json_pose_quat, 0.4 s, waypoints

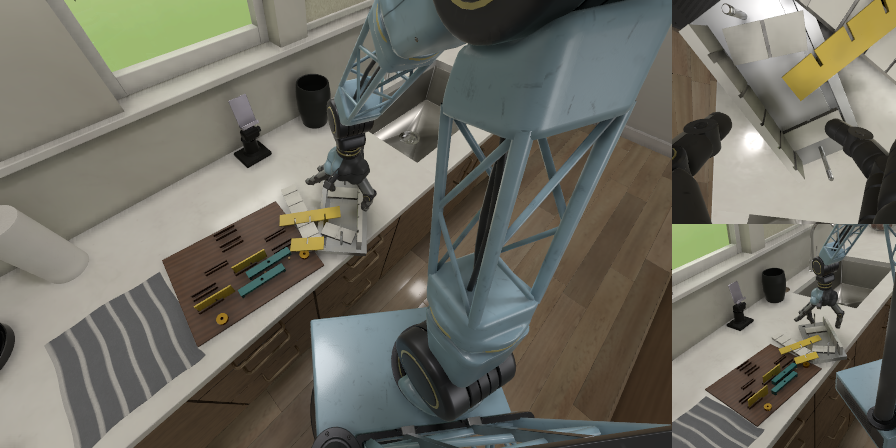R 537 106 1039, 5 -2 -100, 67 74 2, 96, tips 0 -66 176, 30 119 162, 0 53 178, -30 120 161. Camera 10 195 1678, 55 -6 -83, -11 -99 0
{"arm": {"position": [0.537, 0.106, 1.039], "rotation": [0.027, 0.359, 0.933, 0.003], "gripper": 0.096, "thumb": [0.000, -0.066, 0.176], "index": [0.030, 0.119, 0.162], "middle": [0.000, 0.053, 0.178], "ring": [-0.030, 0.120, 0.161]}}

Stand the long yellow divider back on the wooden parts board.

{"arm": {"position": [0.537, 0.135, 1.045], "rotation": [0.037, 0.492, 0.869, -0.024], "gripper": 0.067, "thumb": [0.000, -0.051, 0.176], "index": [0.030, 0.124, 0.157], "middle": [0.000, 0.038, 0.164], "ring": [-0.030, 0.124, 0.157]}}
